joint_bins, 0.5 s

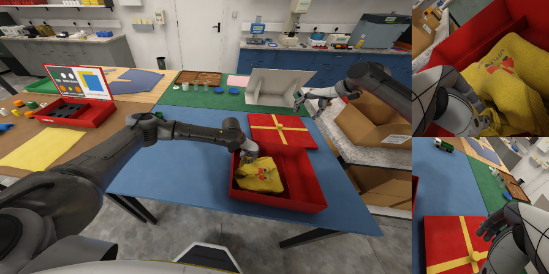R joints 62 63 -45 76 99 -69 -31, 748 -386 223, 0 0 -100, 62 79 0, 64, tips 12 11 134, 25 91 135, 6 91 135, -12 92 131. L joints 68 23 -80 94 73 -44 -5, 569 -140 26, 0 0 -100, -4 100 0, 0, tips 17 -42 133, 18 -60 134, 7 -48 73, -11 -45 65. Torso joints 745. Base. Head 9 46. Camera 137 10 625, 69 10 -72, 15 -99 0

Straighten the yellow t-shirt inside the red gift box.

128 128 128 128 128 128 128 158 128 128 128 128 128 128 128 128 128 128 128 128 128 128 128 128 128 128 128 49 127 135 129 127 121 129 128 129 132 128 129 131 128 128 128 128 128 128
